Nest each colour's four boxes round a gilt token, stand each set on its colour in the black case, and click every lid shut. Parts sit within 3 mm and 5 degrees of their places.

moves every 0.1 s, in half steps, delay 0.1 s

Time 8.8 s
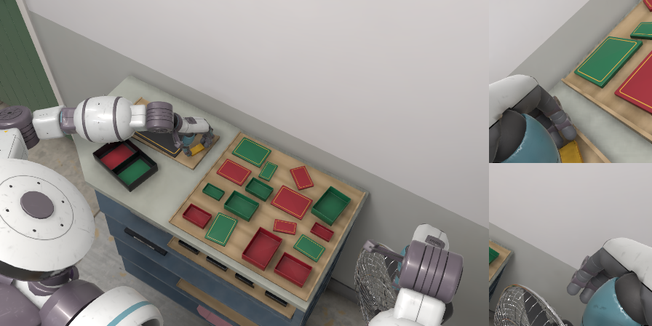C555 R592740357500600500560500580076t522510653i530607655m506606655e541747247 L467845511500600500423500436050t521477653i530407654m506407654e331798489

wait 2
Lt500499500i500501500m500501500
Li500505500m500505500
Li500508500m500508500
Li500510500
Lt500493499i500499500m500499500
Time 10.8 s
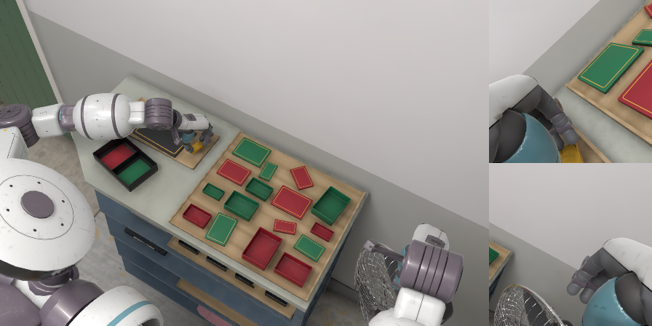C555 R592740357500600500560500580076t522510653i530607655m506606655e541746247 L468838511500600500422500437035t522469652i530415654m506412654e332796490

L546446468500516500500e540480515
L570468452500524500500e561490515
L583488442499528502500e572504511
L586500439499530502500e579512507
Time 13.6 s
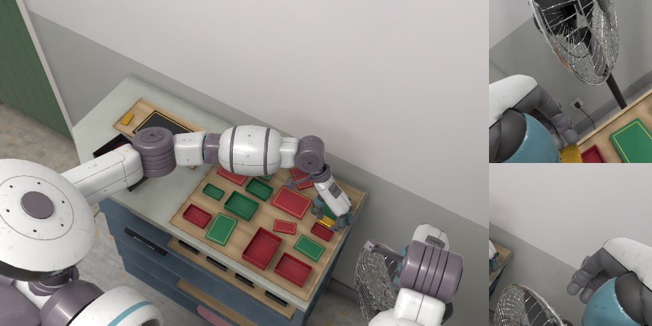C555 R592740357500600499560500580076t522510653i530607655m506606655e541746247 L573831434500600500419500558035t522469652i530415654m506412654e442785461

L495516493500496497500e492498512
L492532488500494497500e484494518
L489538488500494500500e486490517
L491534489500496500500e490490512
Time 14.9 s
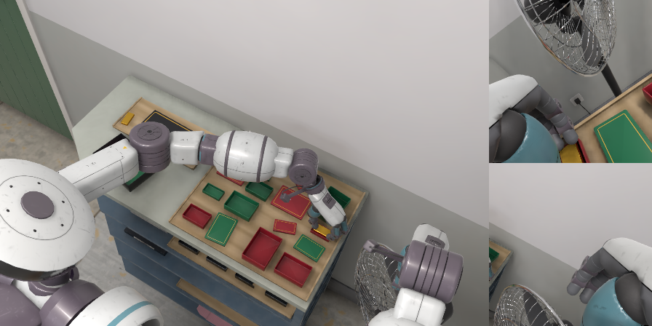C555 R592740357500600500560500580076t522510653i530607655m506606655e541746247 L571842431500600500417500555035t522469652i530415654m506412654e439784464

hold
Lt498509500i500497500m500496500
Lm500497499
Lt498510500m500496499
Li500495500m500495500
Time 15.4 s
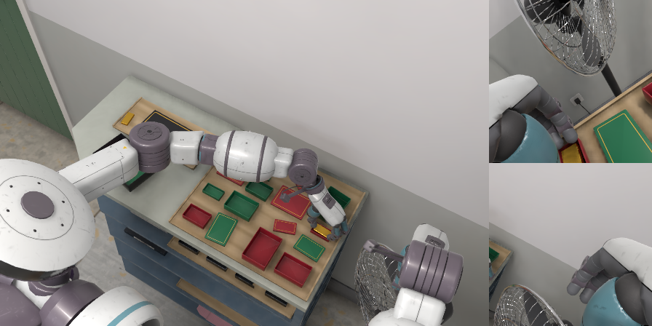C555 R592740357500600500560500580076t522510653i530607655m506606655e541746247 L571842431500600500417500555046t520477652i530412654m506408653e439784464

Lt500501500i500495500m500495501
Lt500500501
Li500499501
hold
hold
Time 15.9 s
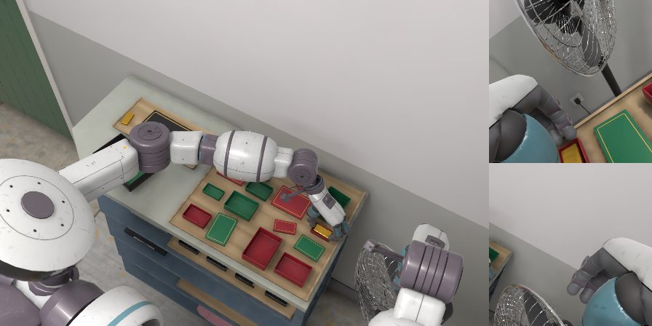C555 R592740357500600500560500580076t522510653i530607655m506606655e541746247 L571842431500600500417500555053t520478653i530407655m506404654e439784464

L497482500500498500500t502503500i500495500m500498500
L492462501500496500500t502506500i500493500m500496500
L471452504500488500500t501505500
L447458507500478500500e443466554
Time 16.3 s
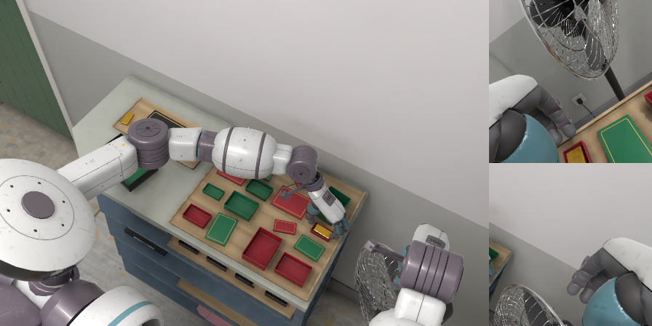C555 R593740357500600500560500580076t522510653i530607655m506606655e541747247 L568835431500600500414500551062t521483653i530401655m506400654e436781468

L427478514501470498500e424468564
L417500514501468498500e418478562
L420508511501468498500
L428508510500470500500
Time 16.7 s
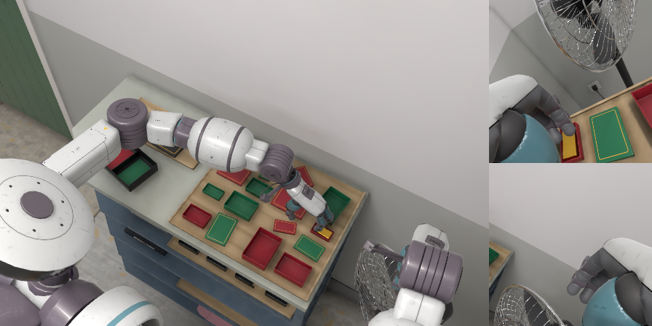C555 R592740357500600500560500580076t522510653i530607655m506606655e541747247 L551833434502600502405501530063t521484653i530400655m506400654e419775481

L445506509500478500500
L462506504500484500500
L480504502
hold
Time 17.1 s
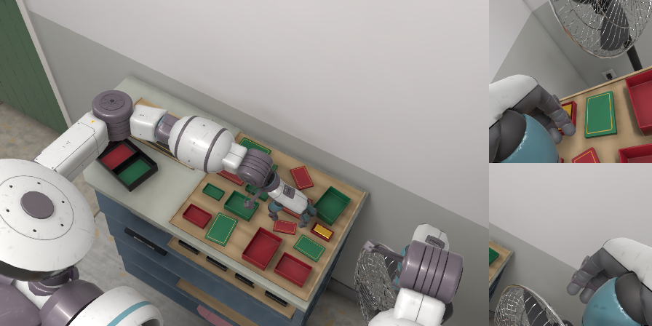C555 R592740357500600500560500580076t522510653i530607655m506606655e541747247 L542834435502600502402502517063t521484653i530400655m506400654e410775486

hold
hold
L500518500
L500534500502502501500e503512497
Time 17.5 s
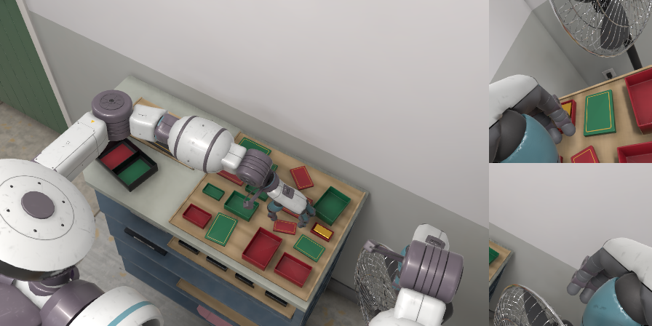C555 R592740357500600500560500580076t522510653i530607655m506606655e541746247 L542836435502600502402501517063t521484653i530400655m506400654e411776486

L501542498e503514497
L501536498500502500500e500516497
L498530499
L500520500
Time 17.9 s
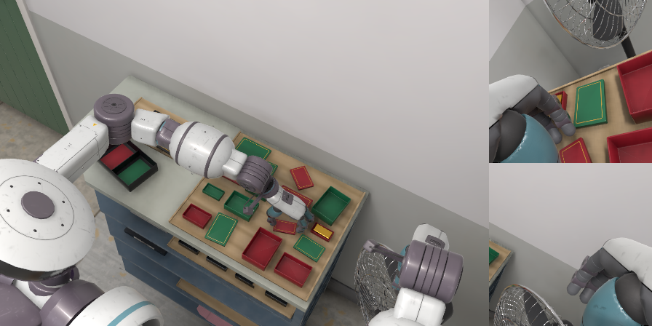C555 R593740357500600500560500580076t522510653i530607655m506606655e541746247 L542844435501600503402501519063t521484653i530400655m506400654e411779485

L500510500
L500504500
hold
hold
Lt500497500i500502500m500502500
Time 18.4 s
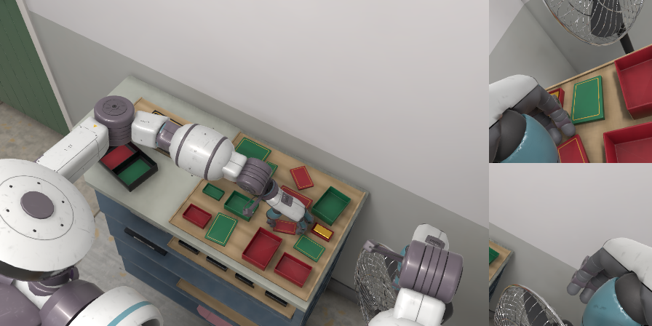C555 R592740357500600500560500580076t522510653i530607655m506606655e541746247 L542845435501600503402501519063t521484653i530401655m506400654e411780485

Lt500493500i500505500m500505500
Lt500490500i500509500m500508500
Lt500488500i500501500m500510500
Lt500489500m500503500
Lt501499499i500503499m500501499
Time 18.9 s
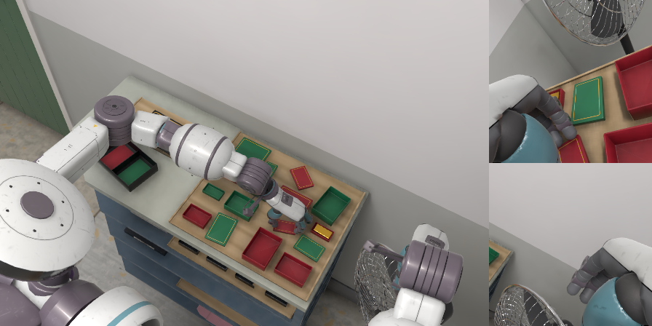C555 R592740357500600500560500580076t522510653i530607655m506606655e541746247 L542844435501600503402501519052t521477654i530404655m506405655e411780485

Lt501495499i500508499m500503499
Lt501491498i500510499m500505499
Lt501489498
Li500506499
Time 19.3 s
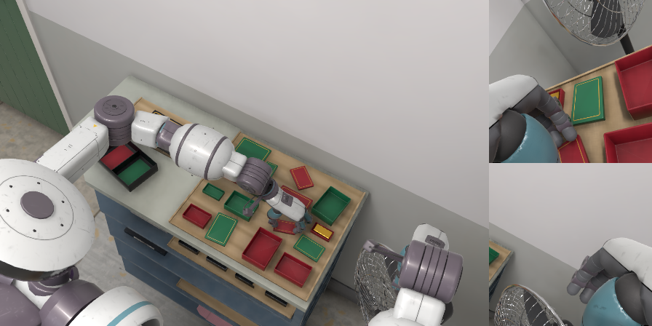C555 R592740357500600500560500580076t522510653i530607655m506606655e541747247 L542845435502600503402501519050t521477653i530409654m506405655e411780485

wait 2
L500500500
L500496500
L500482500
L503466500500502500500
L514446499500506500500
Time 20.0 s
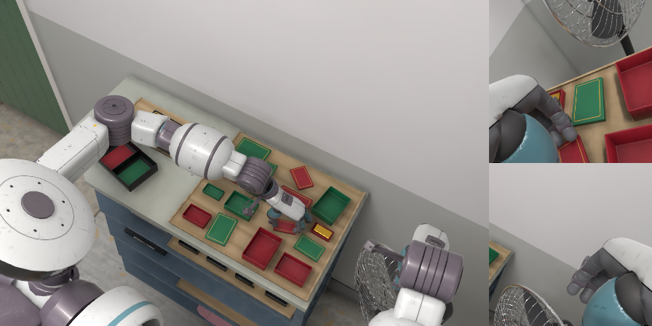C555 R593740357500600500560500580076t522510653i530607655m506606655e541746247 L542842435502600503402501519050t521477653i530409654m506405655e411779485

L531434498500510500500e529462491
L564450496500522500500e553472474
L592478497499532502500
L602500495499534502500
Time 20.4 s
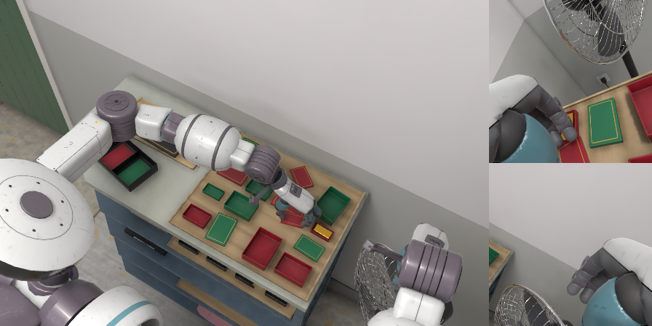C555 R592739357500600499560500580076t522510653i530607655m506606655e541746247 L552831434502600502405501531050t521477653i530409654m506405655e422774479

L596504495500532500500
L574504497501526498500
L549502497501518498500
L524500500
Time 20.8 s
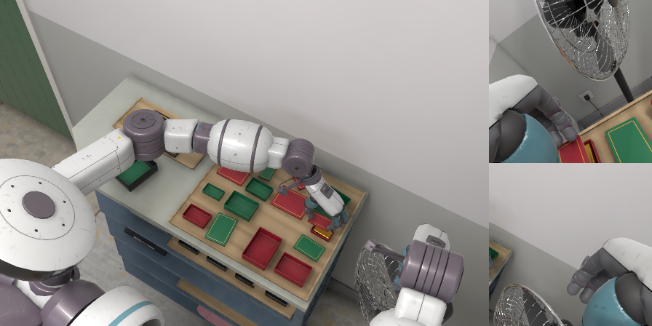C555 R593740357500600499560501580076t522510653i530607655m506606655e541746247 L571832433501600501414500551050t521477653i530409654m506405655e439778466

hold
hold
L499502502501500498500
L498504499
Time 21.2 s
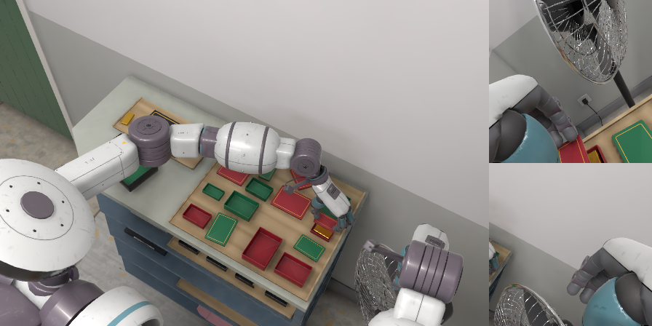C555 R592740357500600500560500580076t522510653i530607655m506606655e541746247 L573832433502600502415501553050t521477653i530409654m506405655e440778465

L495518493e493504505
L492532488500498500500e490512505
L492538488e492516503
L495534493
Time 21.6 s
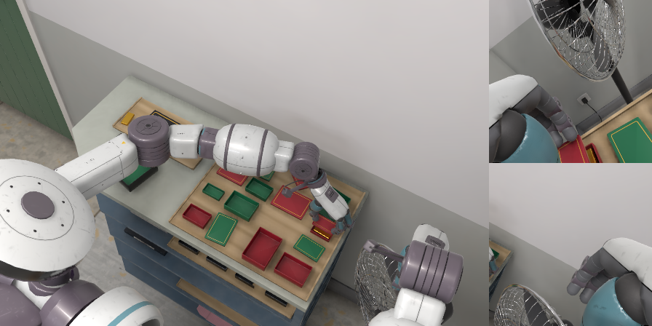C555 R592740357500600500560500580076t522510653i530607655m506606655e541746247 L571836432502600502415501552050t521477653i530409654m506405655e438780466

L497530497
L500526500
L500524500
L500522500
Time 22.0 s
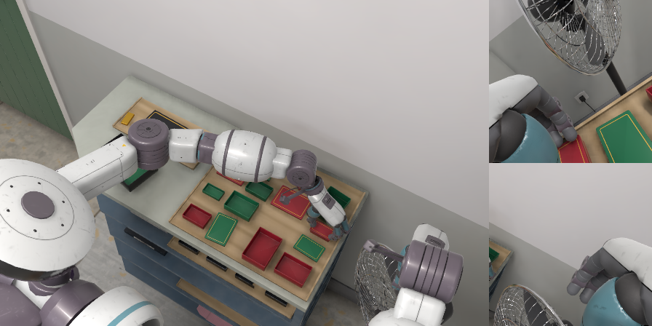C555 R592740357500600500560500580076t522510653i530607655m506606655e541746247 L571842431502600502415501552050t521478653i530410654m506406655e438783465

L500532500500500500500
L500540500
L499540502
L500536503
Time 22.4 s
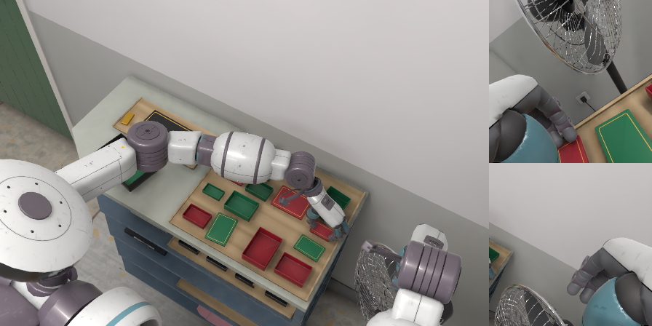C555 R591739356500600500560500580076t522510653i530607655m506606655e541747247 L571843431504600502415502552050t520478653i530410654m506406655e438784465

L500528503
L500520503
L500512503
L499506502
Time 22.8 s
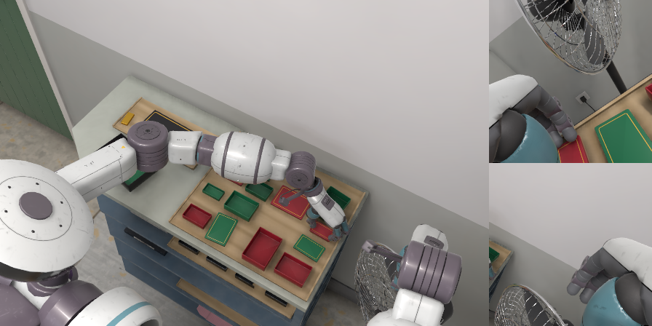C555 R592740357500600500560500580076t522510653i530607655m506606655e541747247 L571843431503600502415502552050t520478653i530410654m506406655e438784465

L499502502e499492502
L500500500
L500496500
L500488500
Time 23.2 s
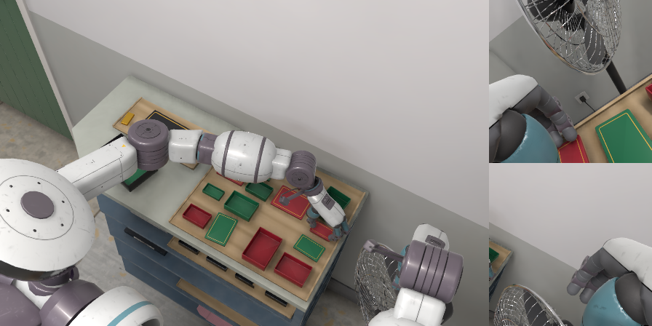C555 R592740357500600500560500580076t522510653i530607655m506606655e541746247 L571842431503600502415501552050t521477653i530410654m506405655e438783465

L500468500
L500454500
L500452500
L500460500
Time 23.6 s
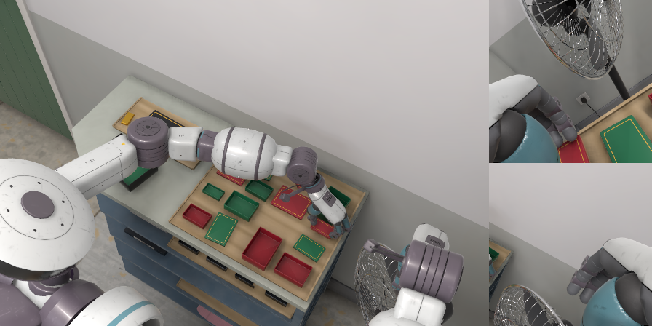C555 R592740357500600500560500580076t522510653i530607655m506606655e541746247 L571835431503600502415501552050t521477653i530409654m506405655e438779466

L500478500
L500492500
hold
hold
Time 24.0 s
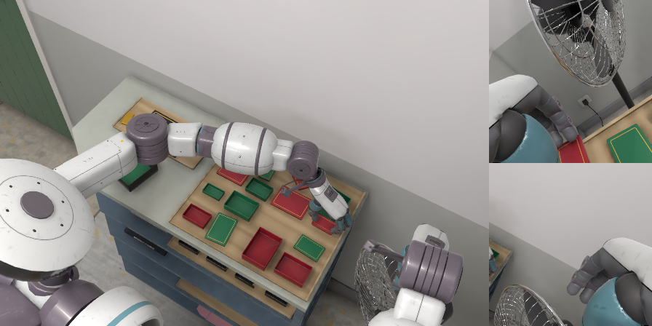C555 R593740357500600500560500580076t522510653i530607655m506606655e541746247 L571831431502600502415501552050t521477653i530409654m506405655e438778467

hold
L479500503e482492518
L456500505
L430500511500498500500
L412500514
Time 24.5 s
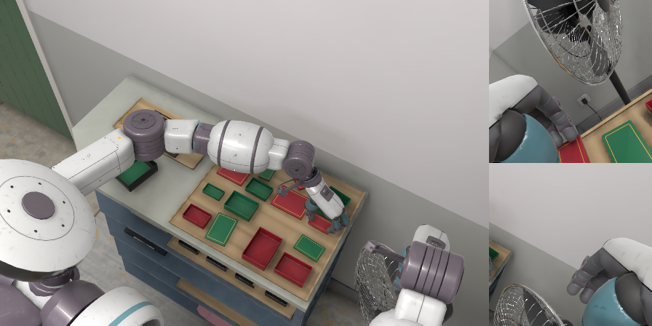C555 R593740357500600500560500580076t522510653i530607655m506606655e541747247 L565831432503600502415501552050t521477653i530409654m506405655e430777473

L400500515e414498558
L397500512e412496554
L397500512499498502500e408498550
L396504514e407500544
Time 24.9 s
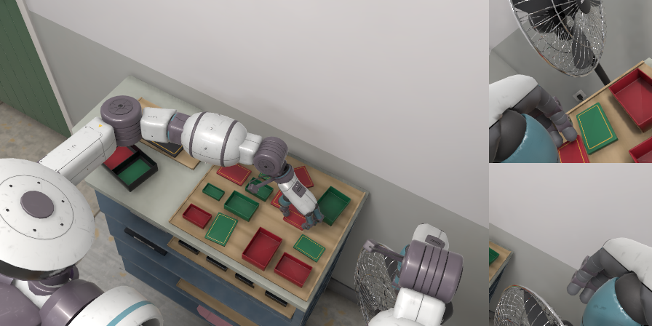C555 R592740357500600500560500580076t522510653i530607655m506606655e541747247 L543831435503600503414501551050t521477653i530409654m506405655e410777486

L395502515e405498540
L395500515e408498534
L396500514e406500530
L396500514499498502500e403498525
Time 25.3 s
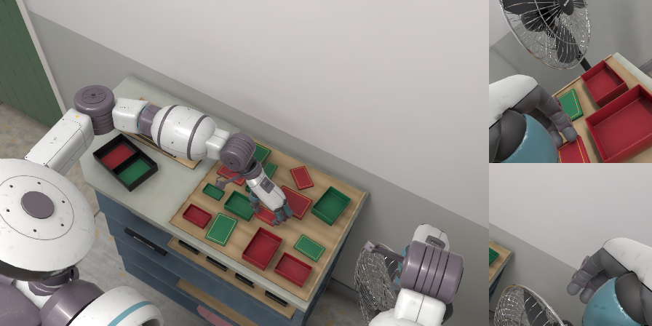C555 R592740357500600500560500580076t522510653i530607655m506606655e541747247 L520831438503600503414502551050t521477653i530409654m506405655e389776494

L396502514e401498521
L396500514e402496516
L395502513e402498511
L396498514e397496507
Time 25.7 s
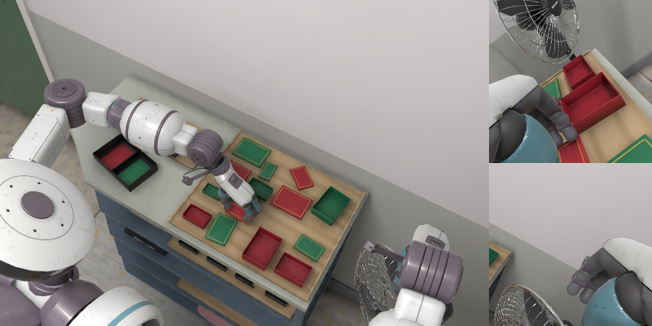C555 R592740357500600500560500580076t522510653i530607655m506606655e541747247 L498831441503600503413502550050t521477653i530409654m506405655e366776497

L402500513e401494502
L410502513499498504500
L430500511
L452500507499500502500
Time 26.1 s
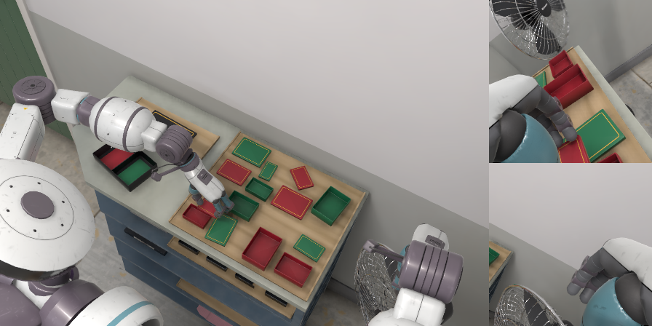C555 R592740357500600500560500580076t522510653i530607655m506606655e541747247 L477831444503600502413501549050t521477653i530409654m506405655e347775497

L476500503
hold
hold
hold
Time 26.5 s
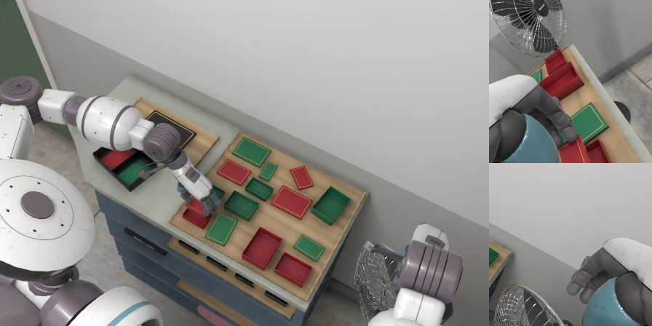C555 R592740357500600500560500580076t522510653i530607655m506606655e541746247 L473831444503600502413501549050t521477653i530409654m506405655e343775497

hold
L492512494500496500500
L486526486500494500500
L488534487
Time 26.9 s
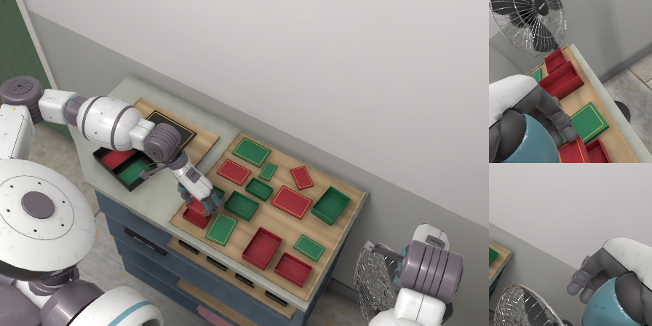C555 R593740357500600500560500580076t522510653i530607655m506606655e541746247 L472833443502600502412501547050t521477653i530409654m506405655e342776496

L495532493
L500528497e501508498
L500522500
L500510500
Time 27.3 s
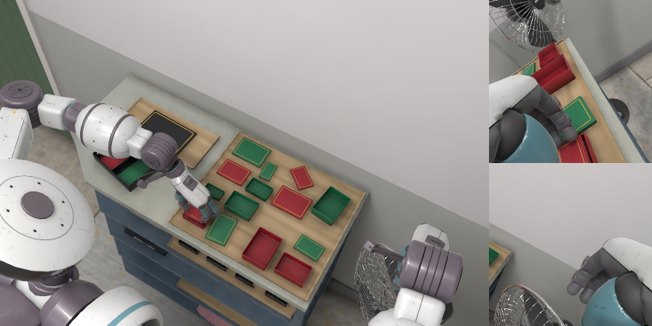C555 R592740357500600500560500580076t522510653i530607655m506606655e541746247 L470839442502600502412501547050t521477653i530409654m506405655e342779496

hold
hold
L500500500
Lt498509500i500495500m500495500
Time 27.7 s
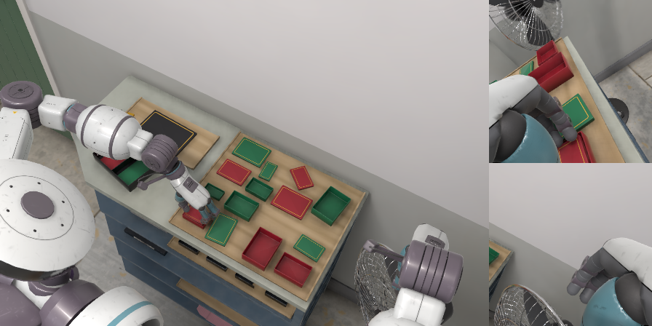C555 R592740357500600500560500580076t522510653i530607655m506606655e541746247 L470840442502600502412501547050t521477653i530409654m506405655e342779496

Lt498511500
Li500494500m500495500
Lt499504500i500495500m500495500
Lt500499500i500497500m500497500
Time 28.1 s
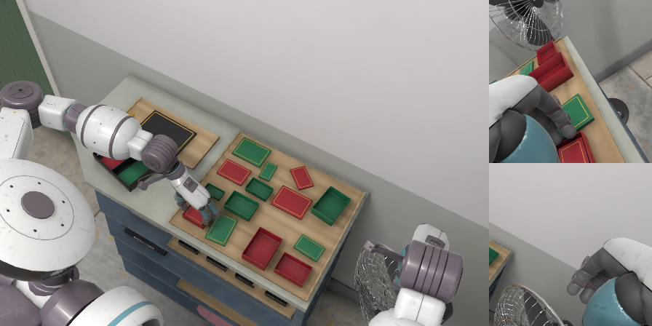C555 R592740357500600500560500580076t522510653i530607655m506606655e541746247 L470840442502600502412501547066t519487653i530403654m506399655e342779496

Lt501497500i500499500
hold
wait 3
L504480501500498500500t502496500i500503500m500504499
L513460506500496500500t502494500i500505500m500505499
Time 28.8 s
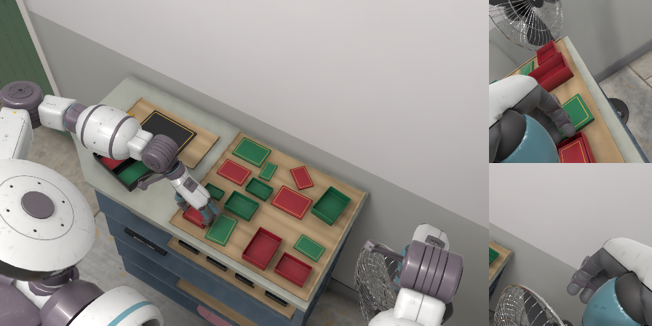C555 R592740357500600500560500580076t522510653i530607655m506606655e541746247 L470840442502600502412501547064t520485653i530402654m506398655e342779496

L540458518500490500500m500505500
L568470531499482502500t500496500m500504500e556484508
L587484540500478500500t500501500i500499500m500499500e574490505
L596498545502476501500t500492499i500506499m500502499e578496504
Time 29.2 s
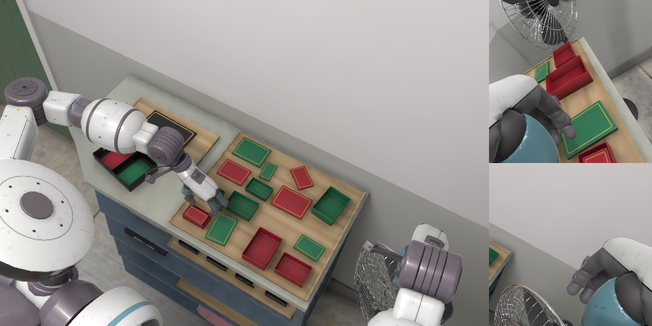C555 R592740357500600499560500580076t522510653i530607655m506606655e541746247 L481832447502600502407501538053t521479653i530407654m506404654e353775498

L599504545501474498500t500500501i500500501m500501500e579504499
L599504545501474498500t500497500i500501500e579506497
L597504546501474498500t501487498i500508499m500505500e582506493
L597504546503474497500t500501500i500499500m500502500e582504491
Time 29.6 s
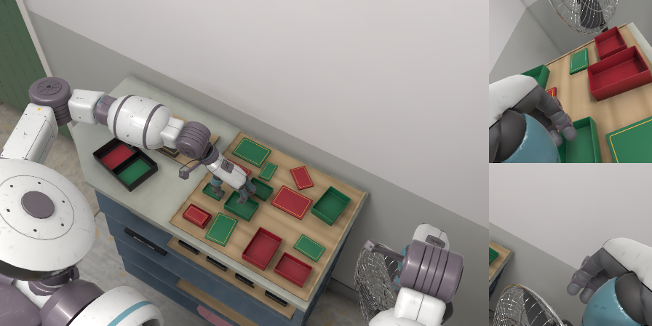C555 R592740357500600499560500580076t522510653i530607655m506606655e541746247 L503832457500600501402500520048t521476653i530409654m506405654e371776497

L599504545503474497500e581502488
L599504545503474497500e585504483
L599504545503474500500t500503500e585502480
L597504546503474500500e586500476
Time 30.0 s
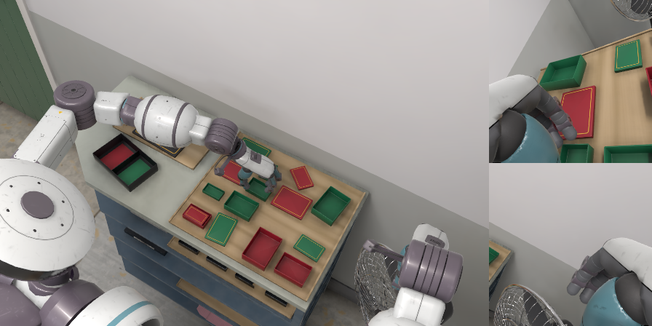C555 R592740357500600499560501580076t522510653i530607655m506606655e541746247 L527833468500600502400500498050t521477653i530407655m506407654e389776493

L599504547503474497500e586500473
L599504545503474497500e584498469
L593506542503476497500
L587504540504478498500
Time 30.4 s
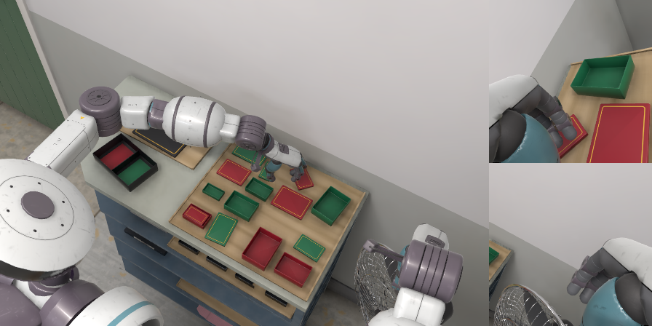C555 R592740357500600499560501580076t522510653i530607655m506606655e541746247 L546834476499600502402500481050t521477653i530407655m506407654e408776487

L568506531504482498500
L547504522503486497500
L522502514
hold
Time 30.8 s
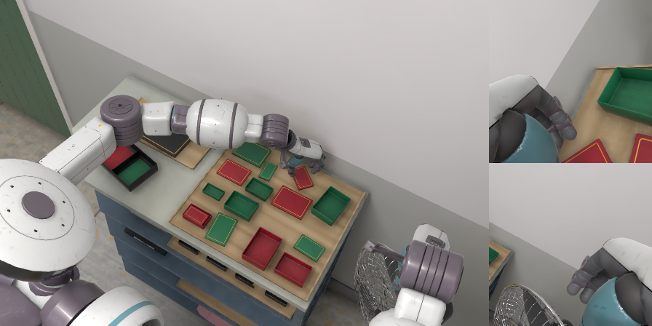C555 R593740357500600499560500580076t522510653i530607655m506606655e541746247 L559834482500600502405500469050t521477653i530407655m506407654e419777481

hold
hold
hold
hold
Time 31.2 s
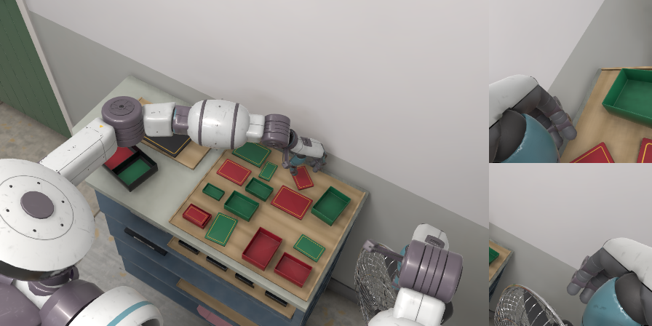C555 R592740357500600500560500580076t522510653i530607655m506606655e541746247 L559834483500600503405501469050t521477653i530407655m506407654e419777481

L501502498
hold
hold
hold
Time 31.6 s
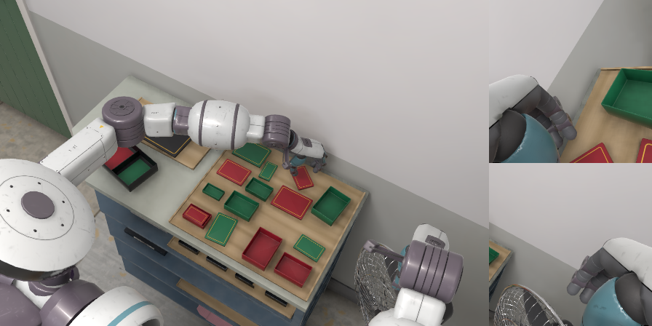C555 R592740357500600500560500580076t522510653i530607655m506606655e541746247 L559835482500600503405501469050t521477653i530407655m506407654e419777481

L500518500e504504498
L502536501499498502500e504510495
L502542501
L500536500
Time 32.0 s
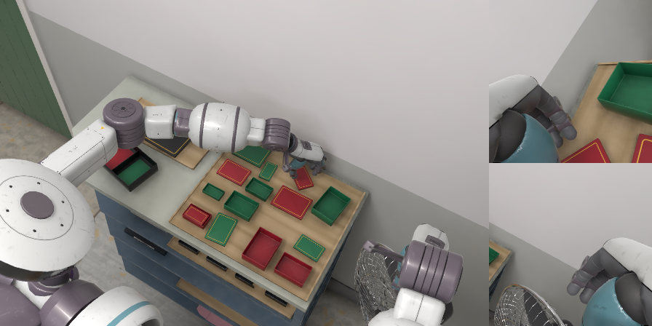C555 R592740357500600500560500580076t522510653i530607655m506606655e541747247 L559841483500600502405500468050t521477653i530407655m506407654e420779480

L500528500
L500520500
hold
hold
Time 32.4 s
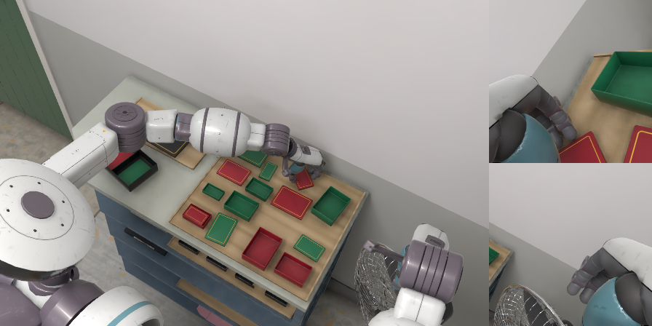C555 R592740357500600500560500580076t522510653i530607655m506606655e541746247 L559845483500600502405500468050t521478653i530407655m506407654e420782480

L500500500
hold
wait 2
Lt500498500i500502500m500501500
Lt500495500i500505500m500504500
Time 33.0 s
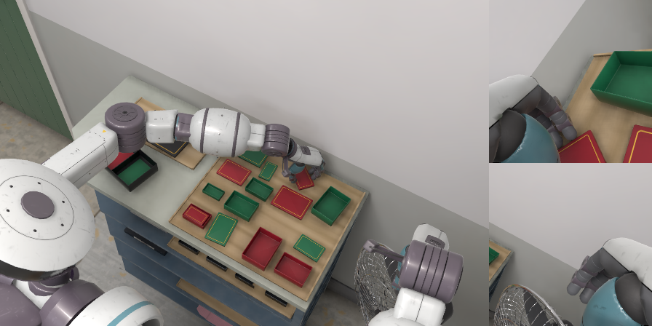C555 R592740357500600500560500580076t522510653i530607655m506606655e541746247 L559845483500600502405500468050t521477653i530408655m506407654e420782480

Lt500491500i500508500m500508500
Lt500501500i500499500m500510500
Lt500498500i500502500m500500501
Lt501495499i500504499m500499499
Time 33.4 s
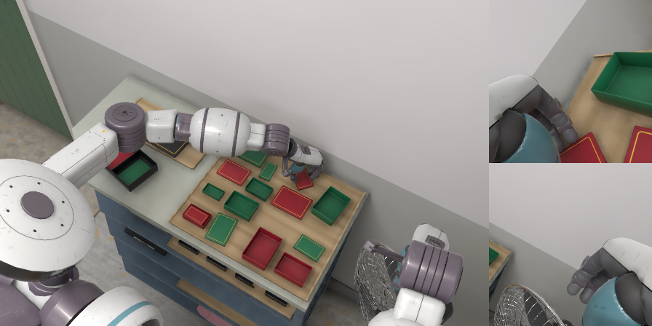C555 R592740357500600500560500580076t522510653i530607655m506606655e541746247 L559845483500600502405501468041t521474653i530410655m506415654e420781480

Lt501492499i500507499m500499499
Lt501491499i500506499m500502499
hold
Lt501492498i500504499
Lt501491498i500505499m500503499
Lt501490498
L500502500t501489498
L500496500
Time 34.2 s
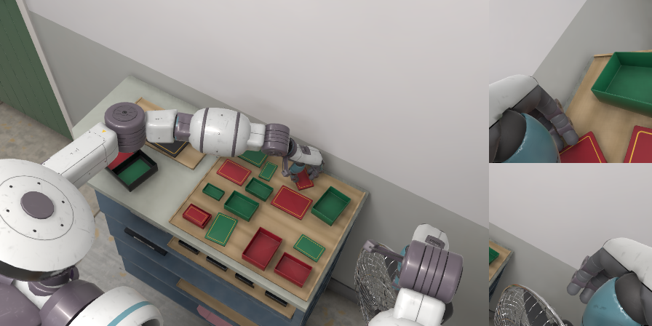C555 R592740357500600500560500580076t522510653i530607655m506606655e541746247 L559845483500600502405501468036t521470653i530416654m506412654e420781480

L500486500
L500470500
L491448495500498500500e491468511
L478434489500494500500
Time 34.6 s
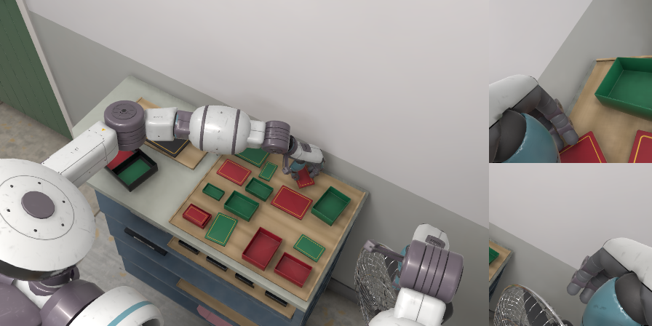C555 R593740357500600500560500580076t522510653i530607655m506606655e541746247 L559839482500600502405501468036t521470653i530416654m506412654e419778481

L450444478502488501500
L424468466502484501500
L408486463500480500500e428490536
L405496461499478502500e432492531
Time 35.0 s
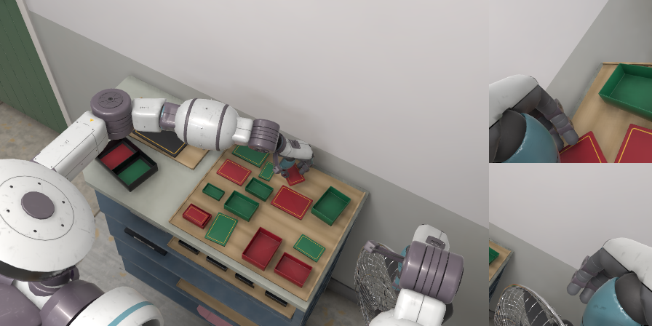C555 R592740357500600500560500580076t522510653i530607655m506606655e541747247 L544830476500600503410502457036t521470653i530416654m506412654e406773488

L404502458499478502500e435498526
L404504458499478502500e439500522
L404502458499478502500e446500517
L404500458500480503500e449502514
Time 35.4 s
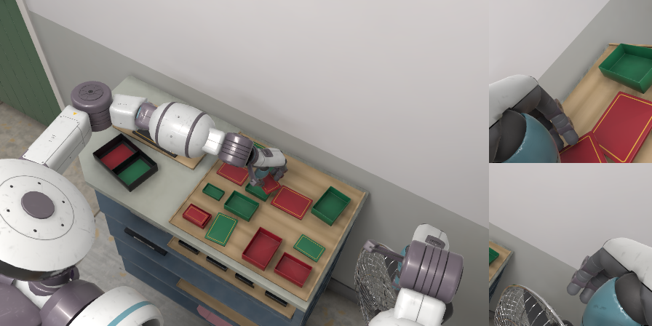C555 R593740357500600500560500580076t522510653i530607655m506606655e541747247 L523830467501600503418502442036t521470653i530416654m506412654e392773493

L404502458499480504500e453504512
L404500458497478503500e454502511
L404502458499478502500e458500509
L403500459500478503500
